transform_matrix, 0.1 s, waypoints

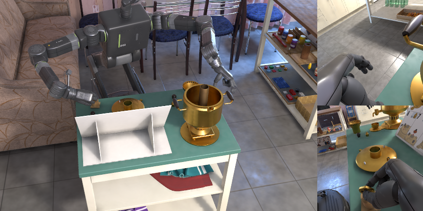R 422 -344 786, -47 53 -71, 73 68 2, 0, tips 15 37 124, 17 54 126, 6 43 72, -10 40 64, -21 39 57. L 779 247 859, 27 -27 -92, -70 -71 0, 72, tips 15 -3 124, 24 -90 125, 6 -90 126, -10 -40 66, -21 -39 59. Base. Camera 1944 -731 1975, -69 36 -63, 46 89 0
right matrix: -0.491 0.735 -0.469 0.422 0.510 0.678 0.529 -0.344 0.706 0.020 -0.708 0.786; gripper: 0.000; thumb: 0.015 0.037 0.124; index: 0.017 0.054 0.126; middle: 0.006 0.043 0.072; ring: -0.010 0.040 0.064; little: -0.021 0.039 0.057
left matrix: 0.656 -0.704 0.271 0.779 -0.649 -0.710 -0.275 0.247 0.386 0.004 -0.922 0.859; gripper: 0.072; thumb: 0.015 -0.003 0.124; index: 0.024 -0.090 0.125; middle: 0.006 -0.090 0.126; ring: -0.010 -0.040 0.066; little: -0.021 -0.039 0.059
base: 0.000 0.000 0.000

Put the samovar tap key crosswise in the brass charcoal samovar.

right matrix: -0.495 0.739 -0.457 0.423 0.513 0.673 0.533 -0.344 0.701 0.030 -0.712 0.786; thumb: 0.016 0.047 0.121; index: 0.019 0.043 0.122; middle: 0.006 0.043 0.069; ring: -0.010 0.040 0.061; little: -0.020 0.040 0.055
left matrix: 0.656 -0.704 0.272 0.780 -0.648 -0.711 -0.274 0.247 0.386 0.004 -0.922 0.859; gripper: 0.074; thumb: 0.015 -0.002 0.125; middle: 0.006 -0.091 0.126; little: -0.021 -0.040 0.059
